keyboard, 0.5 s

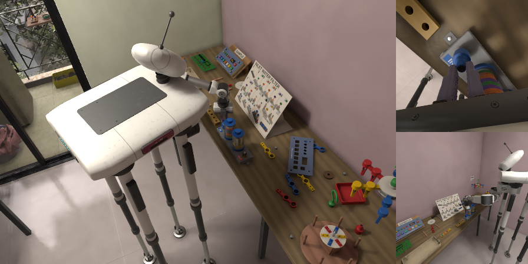R 38 1238 1338, 0 100 1, 99 0 -10, 15. Base. Camera 1334, -7 70 71, 100 10 0

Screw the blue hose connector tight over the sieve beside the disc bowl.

> i1 e63 j1 x7
